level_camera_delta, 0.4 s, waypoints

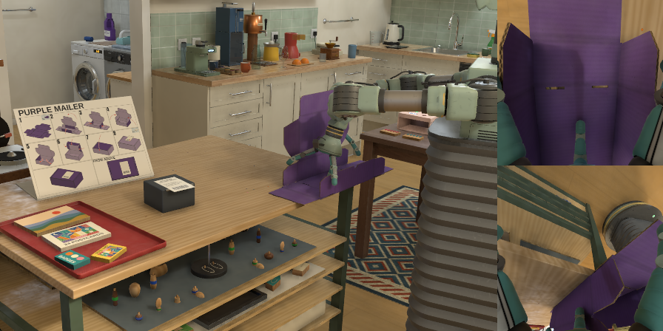R 345 668 2282, -7 97 -24, 71 -12 -69, 142, tips 0 -108 127, 95 55 129, -94 54 130. L 256 662 1979, -29 95 -13, -94 -25 22, 142, tips 0 111 127, 98 -56 127, -57 -32 145. Base. Camera 1587, 1 30 95, 100 -3 0

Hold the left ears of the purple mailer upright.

R499503522496504501500t500499499i500500500m497506495 L496519493491492487500t500500500i505498496m504508506 B500500500
